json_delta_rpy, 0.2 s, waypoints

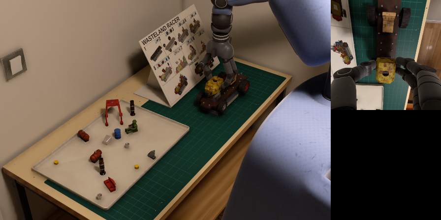R 814 -485 138, 0 0 -100, -96 -27 -1, 48, tips 0 -36 176, 15 35 178, -15 35 178. Base. Camera -299 648 1151, 63 -50 -59, -62 -78 -1

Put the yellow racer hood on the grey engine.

{"arm": {"position": {"x": 0.1, "y": -0.3, "z": -8.7}, "rotation": {"roll": 0.7, "pitch": 0.8, "yaw": 0.5}, "grip": 0.22, "thumb": {"thumb_x": 0.0, "thumb_y": 14.5, "thumb_z": -4.3}, "index": {"index_x": 0.0, "index_y": -11.0, "index_z": -2.1}, "middle": {"middle_x": 0.0, "middle_y": -12.8, "middle_z": -2.9}}, "base": {"forward": 0.0, "left": 0.1, "turn_left": 0.0}}
